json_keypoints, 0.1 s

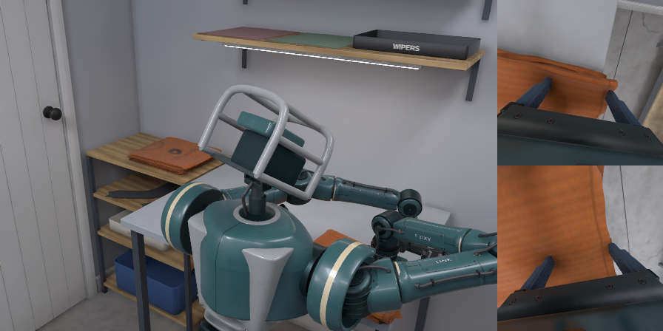R 319 -184 824, -1 -2 -100, 0 -100 2, 102. L 484 -180 825, 8 -1 -100, -1 -100 1, 102. Base. Camera -688 -550 1601, 72 58 -38, 63 -77 2
{"right": {"points": [319.6, -182.2, 944.1, 318.9, -123.3, 823.0, 318.6, -245.3, 825.2]}, "left": {"points": [473.6, -177.9, 944.8, 483.3, -240.7, 826.1, 483.9, -118.7, 824.3]}, "base": [0.0, 0.0, 0.000]}

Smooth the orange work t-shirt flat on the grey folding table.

{"right": {"points": [319.5, -187.5, 943.2, 318.7, -123.8, 822.5, 318.5, -253.8, 823.9]}, "left": {"points": [474.7, -181.0, 943.8, 484.1, -248.2, 825.5, 484.9, -118.7, 822.9]}, "base": [-0.1, 0.0, 0.000]}
